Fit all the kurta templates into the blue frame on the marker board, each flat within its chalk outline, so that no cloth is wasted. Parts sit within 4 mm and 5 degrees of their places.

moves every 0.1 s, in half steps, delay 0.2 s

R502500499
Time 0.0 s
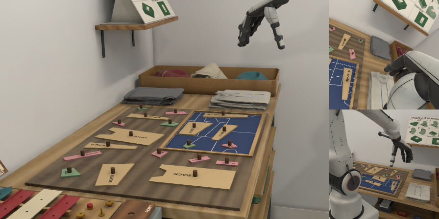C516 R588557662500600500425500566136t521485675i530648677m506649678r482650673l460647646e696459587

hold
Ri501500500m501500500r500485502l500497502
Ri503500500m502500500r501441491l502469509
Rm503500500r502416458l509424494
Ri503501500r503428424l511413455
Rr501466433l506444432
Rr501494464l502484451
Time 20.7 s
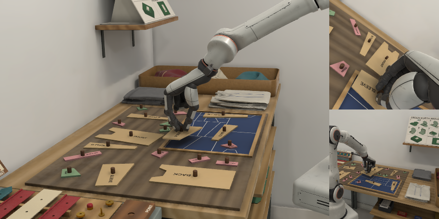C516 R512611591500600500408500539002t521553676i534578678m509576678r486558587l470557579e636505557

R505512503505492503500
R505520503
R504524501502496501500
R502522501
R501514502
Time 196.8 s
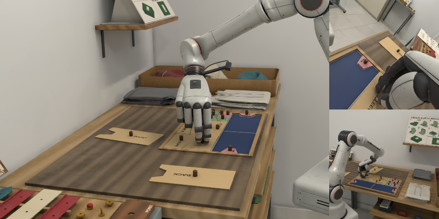C516 R528619583502600497493497400001t521554676i534577678m509576678r486558587l469557578e607514574

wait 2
Rt500502499i499500500m500499499r500500501
R504498499t500498500i500504500m500504500r500500503l501500502
Rt500493500i500508500m500509500r500501505l501498504
R502498499t500492500i500509500m500510500l501498504
Rm500508500r500500503l501499504
Rr500499502
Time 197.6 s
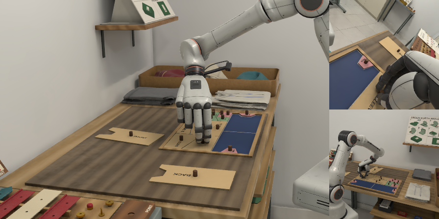C516 R528619584502600497493497400007t521552676i534581678m509580678r486558589l470556580e607514574

Rm500501500
Rr500499502l500500501
R502496499
Rr500500501
R502490499
R502484501
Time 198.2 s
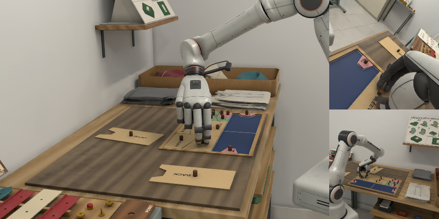C516 R528619583502600497493497400020t521546676i534587678m509587678r486557594l470555585e607514574

R502476501
R502472499
R502466491501502502500
R501464479501504502500
R496466453502510501500
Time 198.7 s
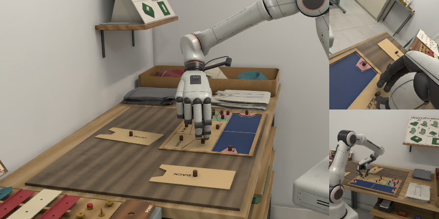C516 R528614584502600497493497400020t521546676i534587678m509587678r486557594l470555585e609513574

R490478424504518501500
R487488404504524501500
R488494398502526501500
R487498396501526502500
R487498394499528502500
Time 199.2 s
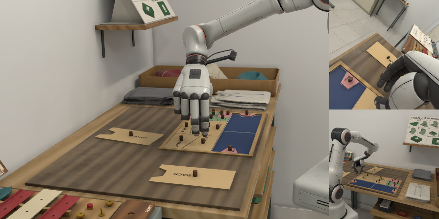C516 R525608569501600500480500402020t521546676i534587678m509587678r486557594l470555585e617509566

R487500394497528505500
R487504396497526505500
R487510396499526502500
R486516400499526502500
R490516414497522505500
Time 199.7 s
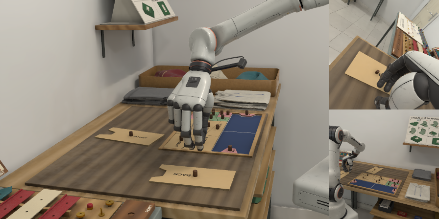C516 R521608540501600501457501410020t521546676i534587678m509587678r486557594l470555585e626506558

R495514441497514505500
R497508472497508503500
R499504490
R502500499499500502500
hold
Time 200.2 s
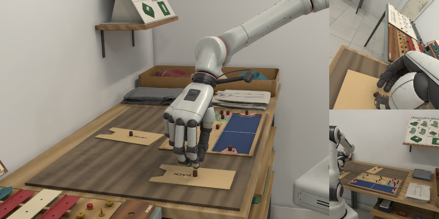C516 R519612521501600501442501418020t521546676i534587678m509587678r486557594l470555585e628506555

R501498502
hold
hold
R501500502
hold
hold
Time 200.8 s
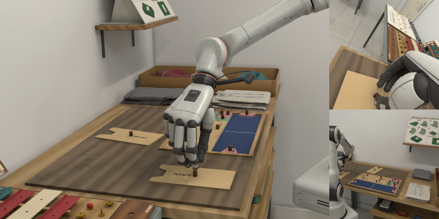C516 R519612521500600500442500418020t521546676i534587678m509587678r486557594l470555585e628506555

hold
R502506499
R502514499
R502522501
R502524501
R502520501
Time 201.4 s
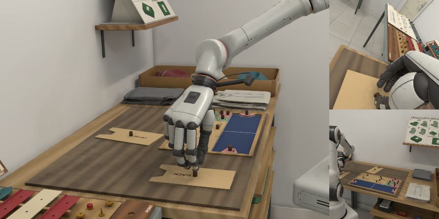C516 R518614521500600500442500418020t521546676i534587678m509587678r486557594l470555585e627506555

R501512502
R501504502
hold
hold
hold
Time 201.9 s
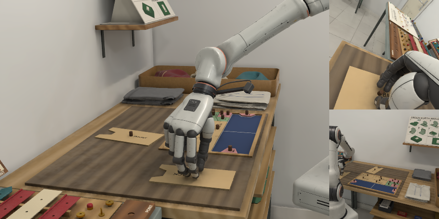C516 R518619521500600500442500418020t521546676i534587678m509587678r486557594l470555585e625507555

Rt500501500i500498500m500498500
Rt500504500i500496500m500496500
Ri500496500m500496500
Ri500496500m500496500
Rt500503500i500496500m500496500
Rt500503500i500496500m500496500
Rt500503500i500495500m500496500
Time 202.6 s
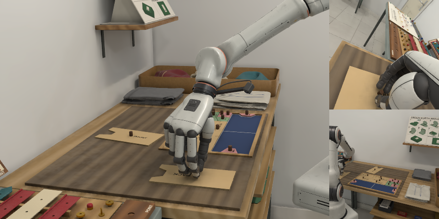C516 R519619521500600500442500418012t522550676i534583678m509583678r486557594l470555585e625507555

Rt500503500i500495500m500496500
Rt500503500i500495500m500496500
Rt500499500i500495500m500495500
Rt500502499i499499499m500500499r500500499l500500499
Rt500503499i499499499m500500499r500500496l501501497
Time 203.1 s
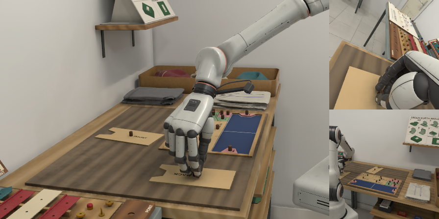C516 R519619521500600500442500418003t522553676i534577678m509577678r486557594l470555585e625507555

R502498501t500506499i499499499m500499499l501501496
R502482499t500504499i500497499r500500496l501501496
R503462503r500500496l500501497
R506450515500506500500t500504499r500501496l500501497
R515452533500514500500
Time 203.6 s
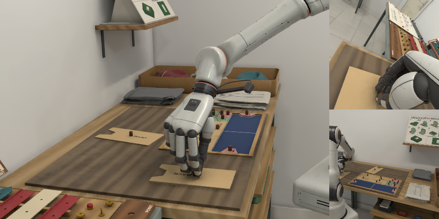C516 R519618521500600500442500418002t522554676i534576678m509577678r486557590l470556581e626506555

R527466563500526500500
R538480589500536500500
R544490606500542500500
R546496612502544499500
R546500612501544498500
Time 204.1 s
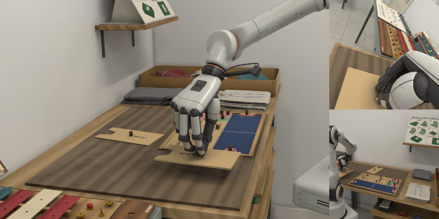C516 R523608534499600499429499430001t521554676i534575678m509577678r486558586l470557578e640505556

R546500612501542498500
R546500614503542497500
R548500613503544497500
R550500613503544497500
R553500614504544499500
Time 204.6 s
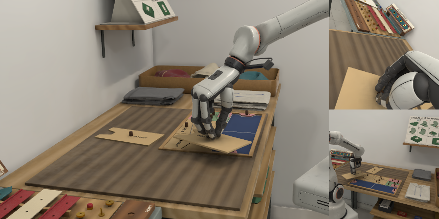C516 R535607564499600498407499464001t521554676i534575678m509577678r486558586l470557578e656506550

R553500616506544498500
R553500614503544497500
R555500614503544497500
R557502613503544497500
R556504610503544497500
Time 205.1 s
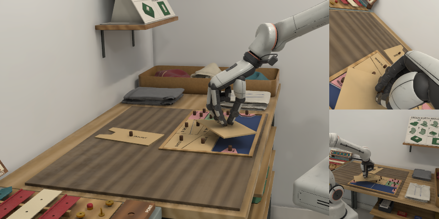C516 R549607594498600498400499505001t521554676i534575678m509577678r486558586l470557578e661508541

R556508611503546495500
R555512606503542495500
R551514600503540497500
R541512576503530497500
R525508547505520497500
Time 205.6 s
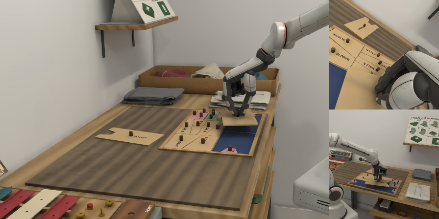C516 R563609623499600498410500544001t521554676i534575678m509577678r486558586l470557578e655508538

R510504522
R503502505504502499500
hold
hold
R500506500502504499500
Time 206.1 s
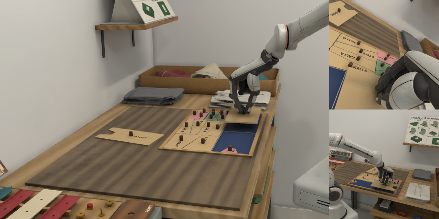C516 R569611635500600500419500558001t521554676i534575678m509577678r486558586l470557578e652507540

R500514500502508499500
R500520500502506499500
R499522498502504499500
R500520500
R500516500
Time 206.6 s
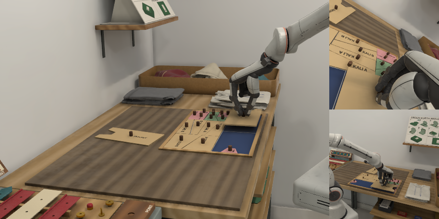C516 R569614635500600501421499561001t521554676i534575678m509577678r486558586l470557578e652507540

R500512500
R502508499
R502504501
R501502504
R501504502
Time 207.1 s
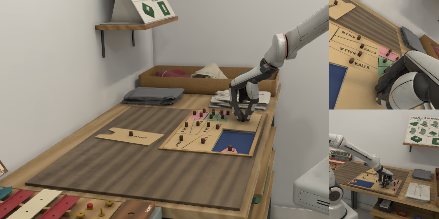C516 R569618634500600502422499562001t521554676i534575678m509577678r486558586l470557578e651507542

R501506502
hold
hold
hold
R502498501
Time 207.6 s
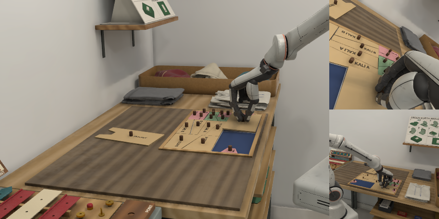C516 R569619635500600502422499562000t521554676i534574677m509576678r486558586l470557578e651506542

R502494501
R501490502
R500486500
R500486500
R500488500
hold
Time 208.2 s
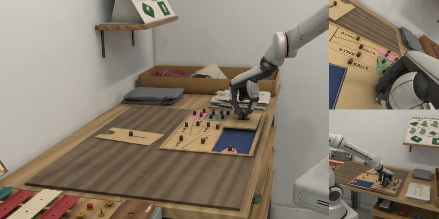C516 R569616635500600502422499562001t521554676i534575678m509576678r486558586l470557578e651507542

hold
hold
R501500498
R501500496
R501502496
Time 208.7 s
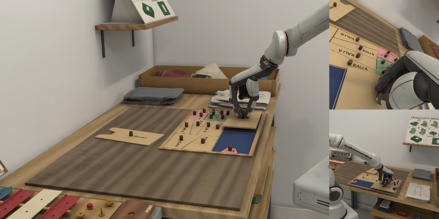C516 R569615635500600502422499562001t521554676i534575678m509576678r486558586l470557578e652507541

R501504498
R500508500
R500510500
R500510500
R502506501
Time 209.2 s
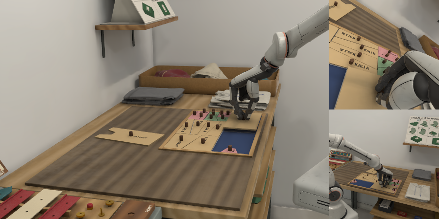C516 R569617634500600502422499562001t521554676i534575678m509576678r486558586l470557578e652507541

R501504502
R501502504
R501502502
hold
R500500500
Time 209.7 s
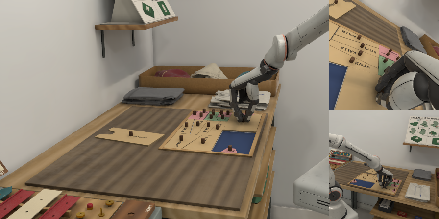C516 R569619635500600502422499562001t521554676i534575678m509576678r486558586l470557578e651506542

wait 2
Rt500502500i500499500m500499500
Rt500499500i500499500m500499500
Ri500501500m500501500
Rt500498500i500502500m500502500
Rt500498500i500503500m500503500
Rt500497500i500503500m500504500
Rt500493500i501512501m500510500r500500503l500499502
Rt500495500i499510500
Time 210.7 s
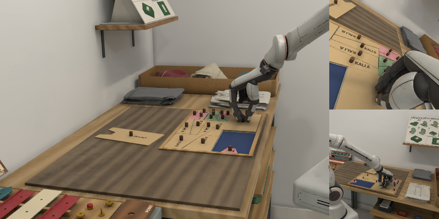C516 R569619635500600502422499562005t521552677i534577678m509578678r486558586l470557578e651506543

Ri499507500m500506500r500501504l500500502
Rm500501500r500500503l500500502
R502498499r500500503l500500502
R502496499l500500502
R500492500r500499502l501500502
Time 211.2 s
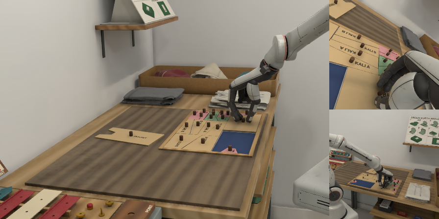C516 R569619635500600502422499562020t521546677i534587678m509588678r486558590l469557581e651506543

R501486502
R502478501l501499502
R502472499
R491468496500502500500
R475464492498504501500
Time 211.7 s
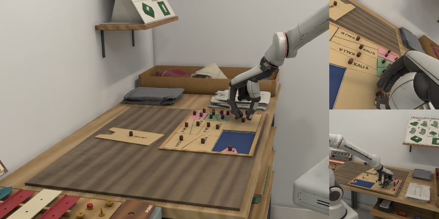C516 R569616635500600502422499562020t521546677i534587678m509587678r486557593l470556584e652507541

R453470487498508501500
R431482481498512501500
R415490475498514501500
R410494474498514501500
R408498472499514502500
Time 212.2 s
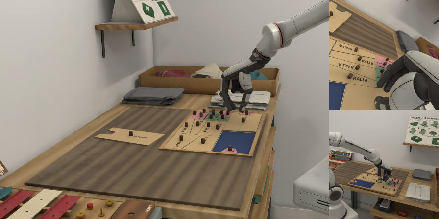C516 R559609632500600501425500567020t521546677i534587678m509587678r486557593l470555584e653507543

R408500472501516502500
R394498468501518502500
R383498464499520502500
R379498463499520502500
R377498464501520502500
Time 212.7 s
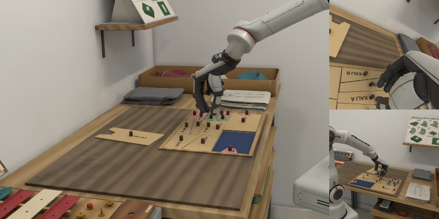C516 R533608624501600500436500577020t521546677i534587678m509587678r486557593l470555584e642505555

R379498463501520502500
R381500465501520502500
R379504463501518504500
R381510465501518504500
R386514466499518502500
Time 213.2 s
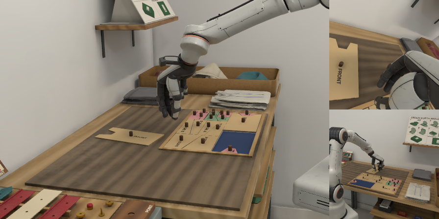C516 R500608614501600500452501588020t521546677i534587678m509587678r486557593l470555584e615510563

R397516469499516502500
R424514479501512502500
R458508488501506504500
R484500496
R498496499
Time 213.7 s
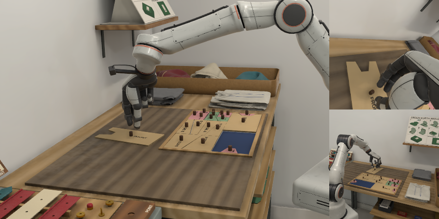C516 R471612605502600500467500594020t521546677i534587678m509587678r486557593l470555584e587524563

hold
R502498501500500500500
hold
hold
hold
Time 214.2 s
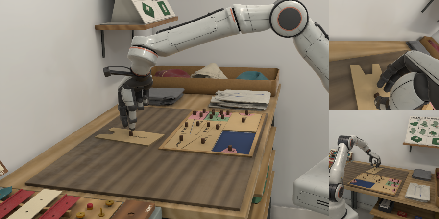C516 R469613604500600500468500595020t521546677i534587678m509587678r486557593l470555584e585526563

R504498499
R504496499
hold
R504496501
hold
hold
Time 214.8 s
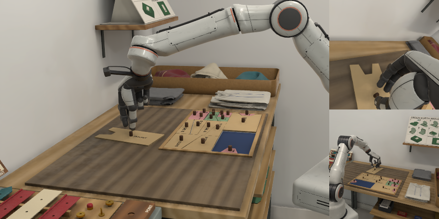C516 R469613604500600500468500595020t521546677i534587678m509587678r486557593l470555584e585525563

R502504499
R502512499
R502522499
R502524499
R502520499
R502512501
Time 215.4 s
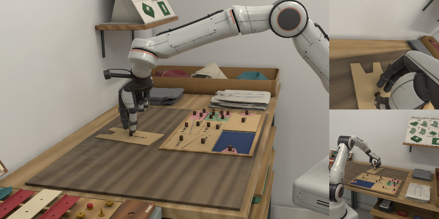C516 R469615604500600500468500595020t521546677i534587678m509587678r486557593l470555584e585526563

hold
hold
hold
R502498499t500503500i500497500m500497500
Rt500505500i500495500m500495500
Rt500505500i500495500m500495500
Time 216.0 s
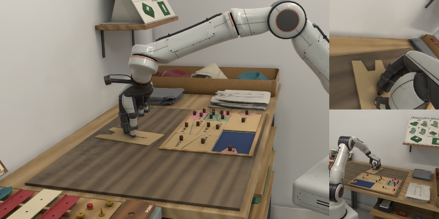C516 R469619604500600500468500595020t521546677i534587678m509587678r486557593l470555584e584526563

Rt500505500i500495500m500495500
Rt500504500i500495500m500495500
Rt500504500i500495500m500495500
Rt500504500i500494500m500495500
Rt500500499i500496500m500498500
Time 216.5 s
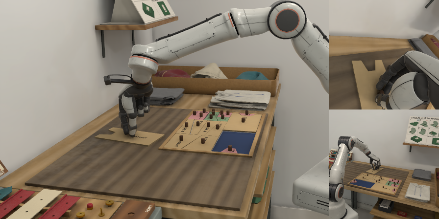C516 R469619604500600500468500595006t521552677i534580678m509580678r486557593l470555584e584527563

Rt500504499i499499499m500499499r499500499l500500499
Rr499500496l500501497
R504494499t500506499i499499499m500498499r500500496l501500496
R504478499r500500496l501501496
R504460499i500497499r500501497l501501497
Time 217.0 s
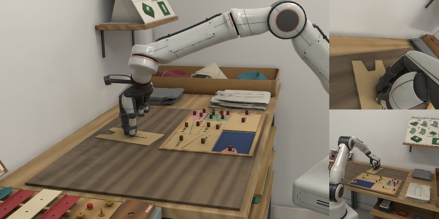C516 R469619604500600500468500595002t521554677i533577678m509577678r486557592l470556583e584527563

R514448498500492500500r500501497
R530450496500484500500
R555464490500470500500
R578478484498456501500
R592490482498448501500r499501499l500500499
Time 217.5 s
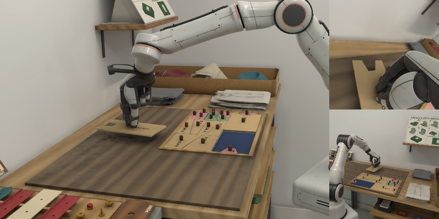C516 R472610604500600500462500593001t521555677i534577678m509577678r486558587l470557579e590522562

R597494483500446500500
R594498482500446500500
R594498482498446501500
R585498486498452501500
R575498487498458499500
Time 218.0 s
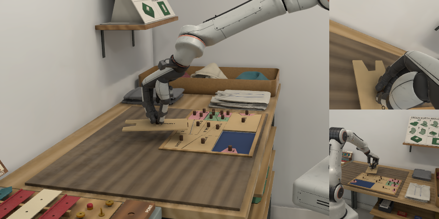C516 R495607599500600501425499566001t521555677i534577678m509577678r486558586l469557578e619508561

R567498489498464499500
R563498488498464499500
R561498488498466499500
R561498488499464498500
R563498490499464498500
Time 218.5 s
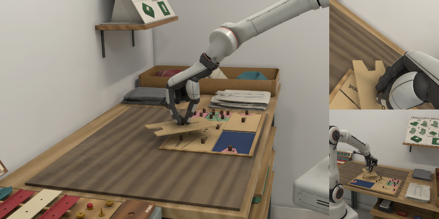C516 R514607595500600501405499532001t521555677i534577678m509577678r486558586l469557578e639505557

R563498488498464499500
R565500487498462499500
R571502488498456499500
R577506486497454497500
R582508483497452497500
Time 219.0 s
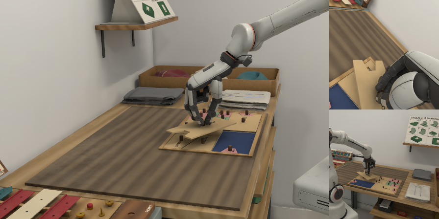C516 R531607592499600501400499498001t521555677i534577678m509577678r486558586l469557578e650506551

R584512482498450499500t501504499m500496498
R567512487497460497500
R544510493497474497500
R522504496497486497500
hold
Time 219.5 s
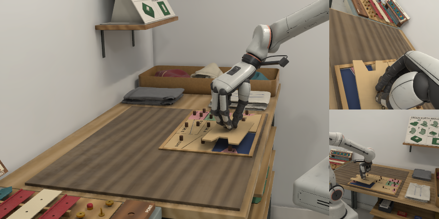C516 R552610588498600501410499457001t522555677i534577678m509577678r486558586l469557578e654507545

hold
R501500502499500496500
hold
R500498500
hold
